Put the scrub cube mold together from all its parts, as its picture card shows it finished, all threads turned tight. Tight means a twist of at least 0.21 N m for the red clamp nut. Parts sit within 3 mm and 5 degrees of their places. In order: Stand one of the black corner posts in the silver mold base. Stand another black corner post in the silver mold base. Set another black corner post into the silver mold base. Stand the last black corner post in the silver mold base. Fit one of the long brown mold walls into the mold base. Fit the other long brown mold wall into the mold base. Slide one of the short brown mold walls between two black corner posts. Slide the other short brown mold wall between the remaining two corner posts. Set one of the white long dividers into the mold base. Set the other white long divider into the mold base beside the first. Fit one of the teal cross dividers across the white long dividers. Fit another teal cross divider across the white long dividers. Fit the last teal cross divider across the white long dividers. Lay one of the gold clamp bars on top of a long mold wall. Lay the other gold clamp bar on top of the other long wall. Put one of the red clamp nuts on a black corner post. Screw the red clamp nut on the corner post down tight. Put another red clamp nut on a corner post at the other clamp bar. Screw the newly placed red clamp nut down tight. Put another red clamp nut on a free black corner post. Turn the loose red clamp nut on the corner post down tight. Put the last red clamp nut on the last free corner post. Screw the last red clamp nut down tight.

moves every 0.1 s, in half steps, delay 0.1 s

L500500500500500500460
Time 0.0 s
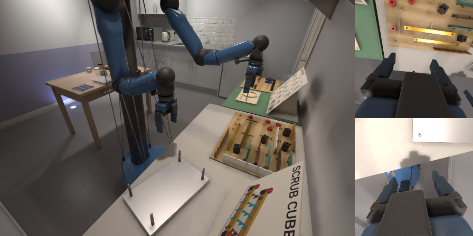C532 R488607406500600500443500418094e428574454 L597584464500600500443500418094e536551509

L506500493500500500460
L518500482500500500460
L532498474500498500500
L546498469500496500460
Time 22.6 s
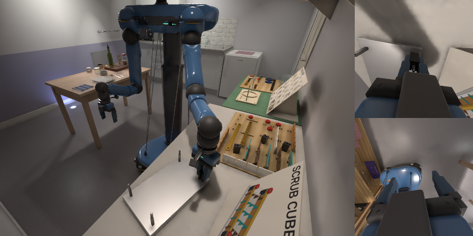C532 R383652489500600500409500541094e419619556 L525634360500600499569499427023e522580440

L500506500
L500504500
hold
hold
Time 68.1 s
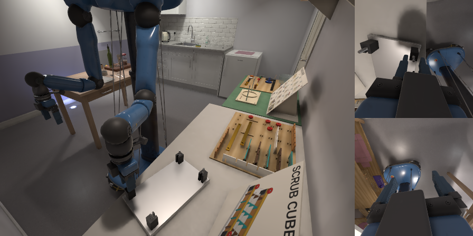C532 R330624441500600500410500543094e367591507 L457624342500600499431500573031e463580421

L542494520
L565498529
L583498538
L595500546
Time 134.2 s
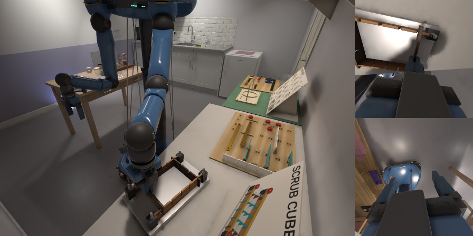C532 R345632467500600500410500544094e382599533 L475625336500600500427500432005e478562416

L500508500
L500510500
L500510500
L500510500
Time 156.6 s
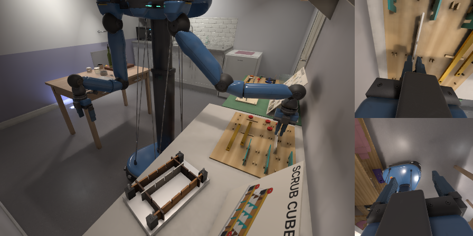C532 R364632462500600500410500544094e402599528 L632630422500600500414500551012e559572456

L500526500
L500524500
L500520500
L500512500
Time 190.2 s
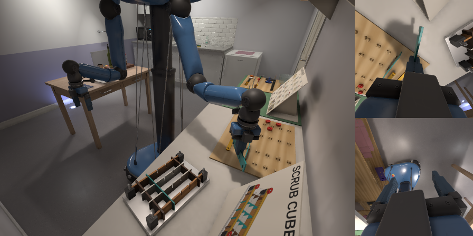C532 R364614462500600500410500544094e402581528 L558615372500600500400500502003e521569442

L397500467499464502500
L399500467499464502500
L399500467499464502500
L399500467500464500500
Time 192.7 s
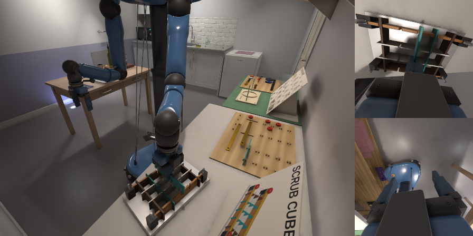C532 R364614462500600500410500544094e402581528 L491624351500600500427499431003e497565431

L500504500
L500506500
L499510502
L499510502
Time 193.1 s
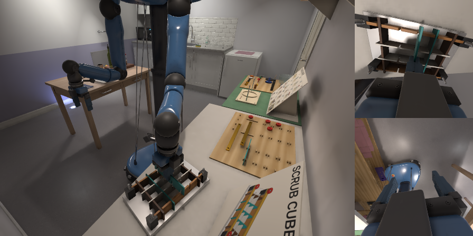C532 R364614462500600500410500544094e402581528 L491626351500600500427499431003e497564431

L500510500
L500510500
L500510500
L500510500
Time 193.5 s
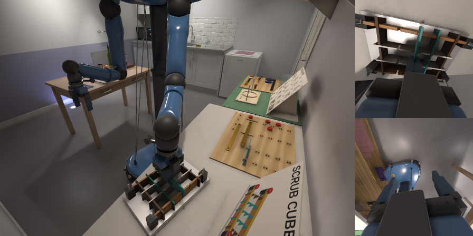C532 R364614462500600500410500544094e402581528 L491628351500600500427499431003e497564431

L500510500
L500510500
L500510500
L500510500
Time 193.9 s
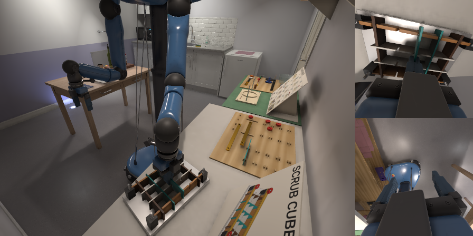C532 R364614462500600500410500544094e402581528 L491631351500600500427500431003e496564430

L500510500
L500510500
L502510501
L502510501
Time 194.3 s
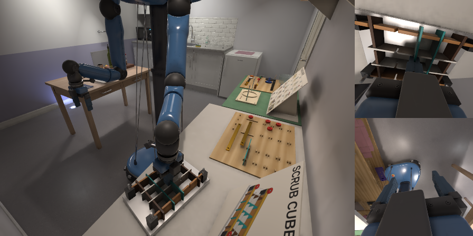C532 R364614462500600500410500544094e402581528 L491633351500600500427499431003e496564430

L500510500
L500508500
L500506500
hold
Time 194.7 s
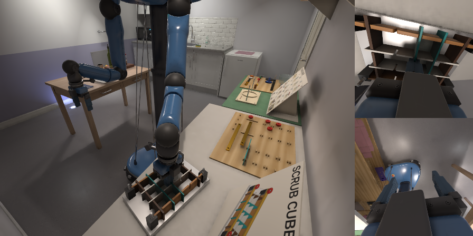C532 R364614462500600500410500544094e402581528 L491635351500600500427499431003e497564430

hold
L499502502500500500510
hold
hold
hold
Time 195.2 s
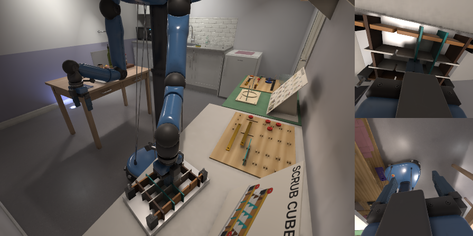C532 R364614462500600500410500544094e402581528 L491635351500600499427499431003e496564430

hold
hold
L500490500
L500474500
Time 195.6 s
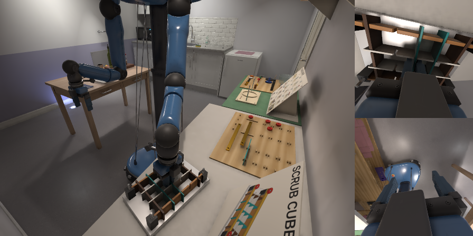C532 R364614462500600500410500544094e402581528 L491636351500600500427499431013e496564430

L502464501
L504462501
L516468509501502498500
L534476518501506498500
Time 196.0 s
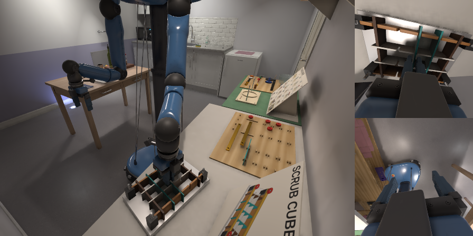C532 R364614462500600500410500544094e402581528 L491629351500600499427499431013e497565431

L556484528500516500500
L578492539500528500500
L588498548500536500500
L592498549500540500500
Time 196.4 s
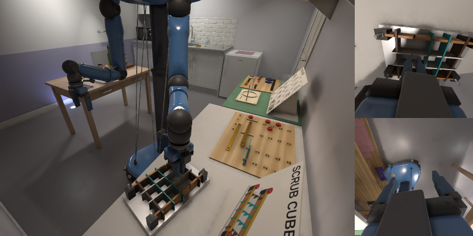C532 R364614462500600500410500544094e402581528 L503625357500600499419500441013e501569437

L594500550502542499500
L595500548502542499500
L593500547500540500500
L595500548500540500500
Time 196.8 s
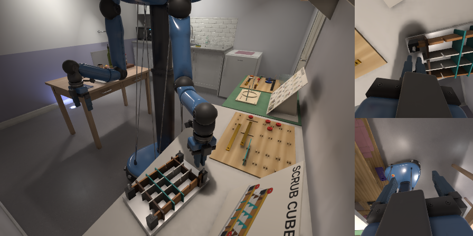C532 R364614462500600500410500544094e402581528 L524625368500600500405500469013e508573446

L594500550501542498500
L592498549501542498500
L593498547501540498500
L595500548501540498500
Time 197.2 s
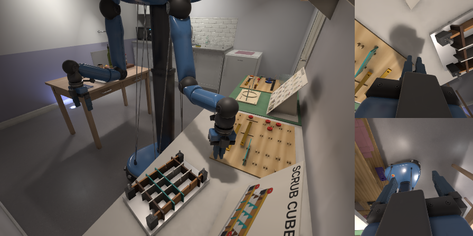C532 R364614462500600500410500544094e402581528 L545625378500600499400500500013e514574452

L595500548501542498500
L595500548502542499500
L592500549502540499500
L587502545500538500500
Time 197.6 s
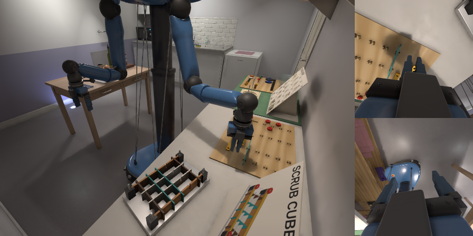C532 R364614462500600500410500544094e402581528 L563625387500600499404500527013e520574454

L575508538500530500500
L554514528501516498500
L532516518501506498500
L512514508
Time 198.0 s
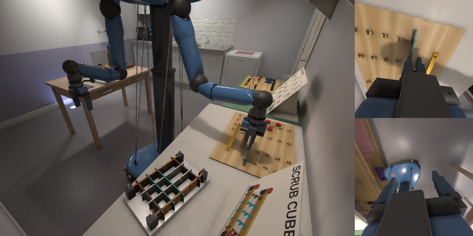C532 R364614462500600500410500544094e402581528 L582627397500600500413500550013e527572455

L504508501
hold
hold
L500510500
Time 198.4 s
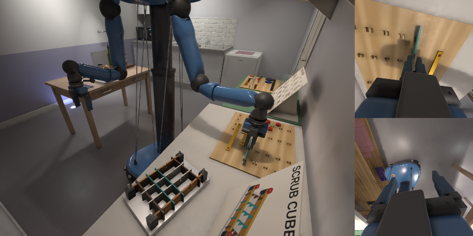C532 R364614462500600500410500544094e402581528 L584629398500600500414500551013e528572455

L500520500
L500526500
L500526500
L500524500
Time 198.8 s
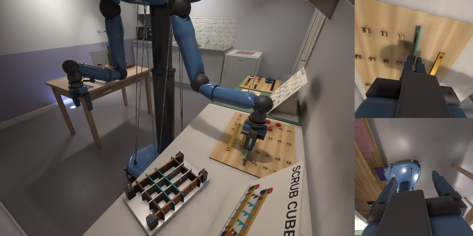C532 R364614462500600500410500544094e402581528 L584633398500600500414500551013e528572455

L500518500
L500512500
hold
L500502500
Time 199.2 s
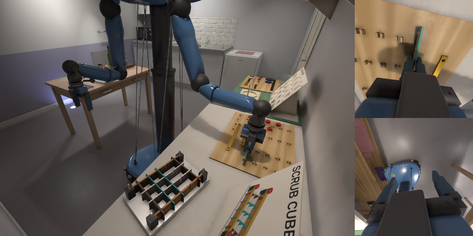C532 R364614462500600500410500544094e402581528 L584637398500600500414500551013e528572455

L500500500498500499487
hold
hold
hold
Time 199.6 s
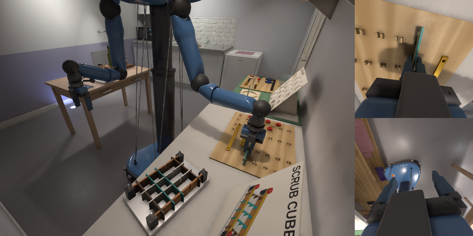C532 R364614462500600500410500544094e402581528 L584637398500600499414501551013e528572455

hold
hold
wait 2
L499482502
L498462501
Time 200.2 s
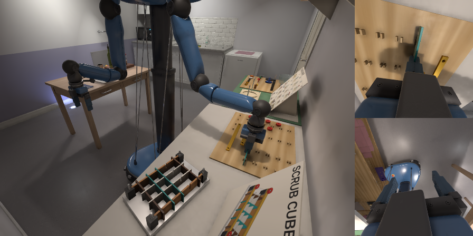C532 R364614462500600500410500544094e402581528 L584637398500600499414501551003e528572455

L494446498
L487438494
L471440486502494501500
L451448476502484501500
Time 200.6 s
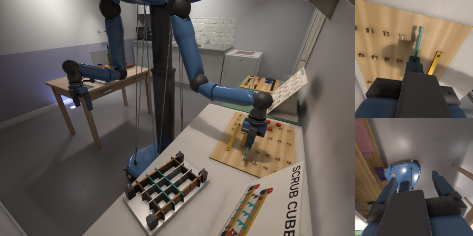C532 R364614462500600500410500544094e402581528 L583627398500600499414501551004e527573455

L428458467500470500500
L414470459500458500500
L404480456499454502500
L402488456499454502500
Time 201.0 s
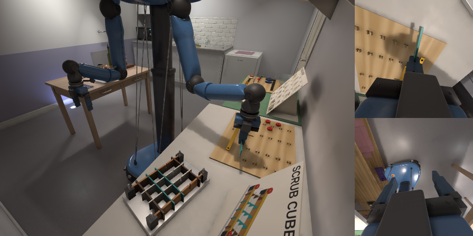C532 R364614462500600500410500544094e402581528 L568617390501600500405501531003e521574454

L403494454500454500500
L405498454500454500500
L404500456499454502500
L402500456499454502500
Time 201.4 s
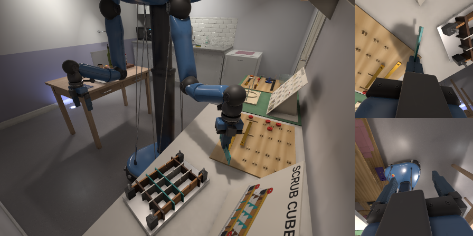C532 R364614462500600500410500544094e402581528 L546615381501600500400502496003e514574452

L403500454499454502500
L403500454498454501500
L403500454498454499500
L404500456500454500500
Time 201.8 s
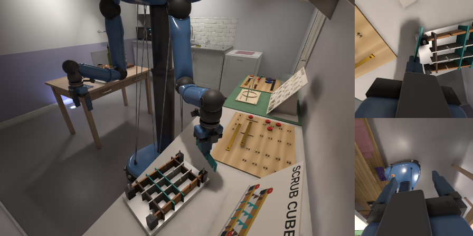C532 R364614462500600500410500544094e402581528 L525616371501600500407501462003e508573447

L408506457499456502500
L417512462498462501500
L438520470498476501500
L462524481499490502500
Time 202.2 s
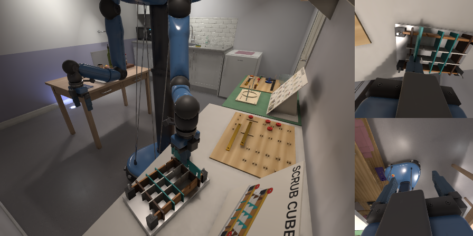C532 R364614462500600500410500544094e402581528 L504617361501600500424501435003e501570440

L482520491
L494514498
hold
hold
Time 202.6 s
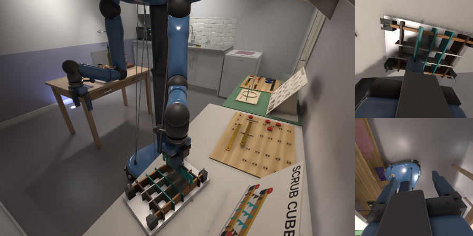C532 R364614462500600500410500544094e402581528 L499622359500600500427500431003e500569438

hold
L502502501
L502506499
L502510499
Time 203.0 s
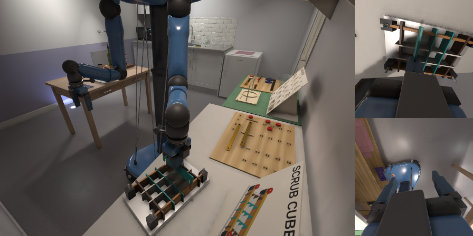C532 R364614462500600500410500544094e402581528 L499622359500600500427500431003e500569438

L502508501
L499504502
L500504500
L500504500
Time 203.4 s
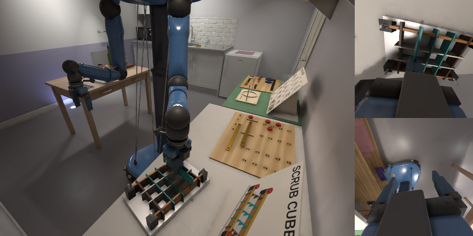C532 R364614462500600500410500544094e402581528 L499624359500600500427500431003e500569438

L500504500
L500506500
L500508500
L500510500
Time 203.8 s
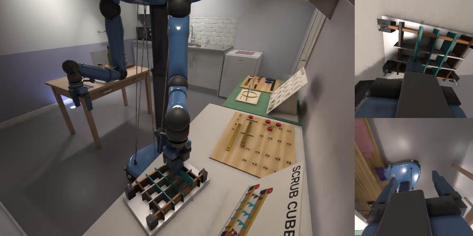C532 R364614462500600500410500544094e402581528 L499626358500600500427500431003e500569438

L499510502
L499510502
L500510500
L500510500
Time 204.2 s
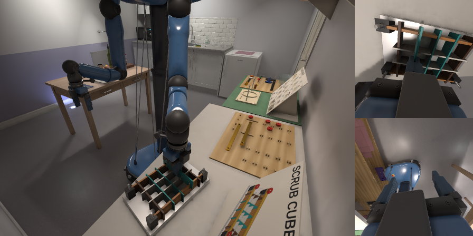C532 R364614462500600500410500544094e402581528 L499628359500600500427500431003e500569439

L500510500
L500510500
L500510500
L500510500
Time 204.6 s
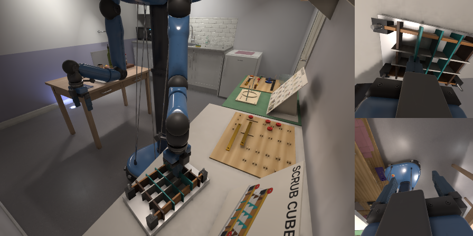C532 R364614462500600500410500544094e402581528 L499630358500600500427500431003e500569438

L502510501
L502510501
L500510500
L499510502
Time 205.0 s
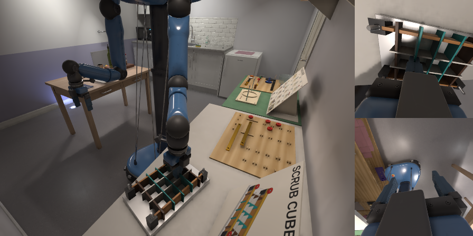C532 R364614462500600500410500544094e402581528 L499633358500600500427500431003e500569438

L500510500
L500510500
L500508500
hold
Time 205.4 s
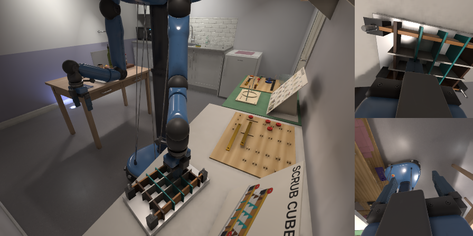C532 R364614462500600500410500544094e402581528 L499635358500600500427500431003e500569438

hold
L500502500500500500510
hold
hold
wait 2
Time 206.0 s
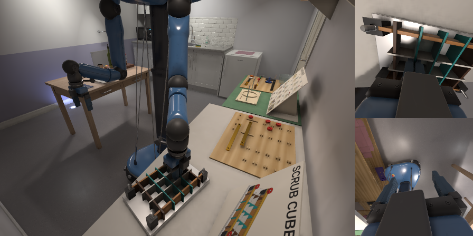C532 R364614462500600500410500544094e402581528 L499636358500600500427500431013e500569438

hold
L499490502
L499474502
L500462500
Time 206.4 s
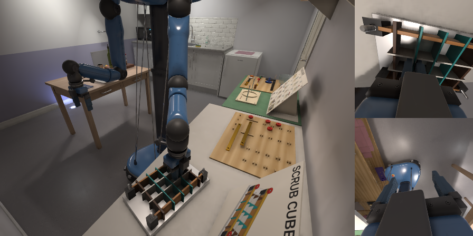C532 R364614462500600500410500544094e402581528 L499636358500600500427500431013e500569438

L502458501
L509464507
L520476518500502500500
L538488534500508500500
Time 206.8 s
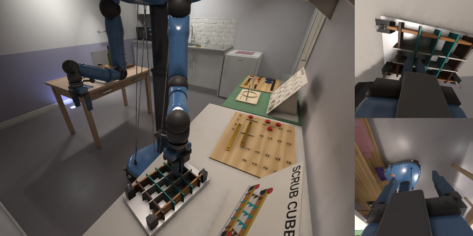C532 R364614462500600500410500544094e402581528 L500627359500600500427500431013e500570439

L561494550500518500500
L574498562500526500513
L580498569498530501500
L582498569498532499500
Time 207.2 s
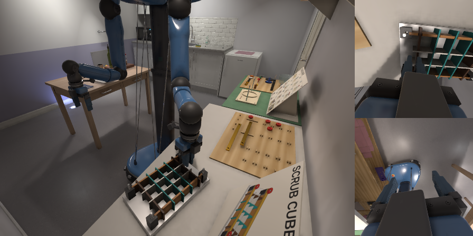C532 R364614462500600500410500544094e402581528 L512625369500600499419500441013e504574449

L582500569500532500500
L582502569500532500500
L582500569500532500500
L582500569501532498500
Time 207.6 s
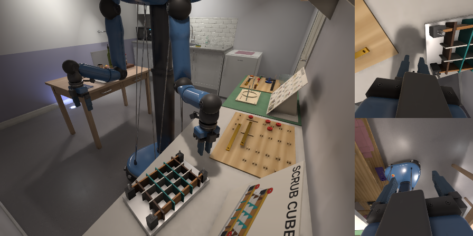C532 R364614462500600500410500544094e402581528 L530625385499600498407498462026e507578461

L582500569499530498500
L584500572499530498500
L584500572501532498500
L584500570500532500500
